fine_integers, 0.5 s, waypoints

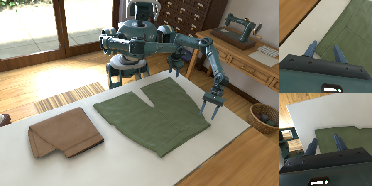R 276 199 879, -5 18 -98, 95 30 1, 55. L 695 178 883, 40 -44 -80, -77 -64 -3, 56. Base. Camera 1237 -540 1639, -68 35 -64, 36 92 12
27629,19937,87939,-17675,-24145,-1784,5501,69482,17752,88329,25032,-11931,8560,5569,0,0,0

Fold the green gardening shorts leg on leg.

27440,20865,86569,-18150,-23721,-1824,5458,70045,17887,86414,25524,-10533,8786,5456,-11,-6,0
